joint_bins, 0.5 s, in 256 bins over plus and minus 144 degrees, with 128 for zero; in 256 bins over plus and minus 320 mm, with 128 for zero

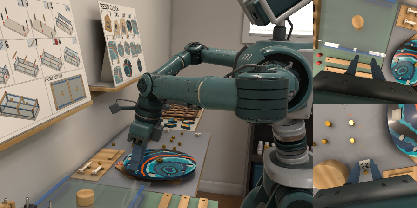R joints 97 27 -116 90 -84 67 -121, 486 -121 54, 0 0 -100, -3 100 0, 29. L joints 117 82 -121 126 -97 76 43, 383 347 141, 20 -1 -98, -1 -100 0, 35. Torso joints 439. Base. Camera 149 1116 482, 23 -95 -22, -97 -24 2

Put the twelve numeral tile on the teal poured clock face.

130 122 127 125 132 128 166 38 128 128 128 128 128 128 128 82 127 128 128 128
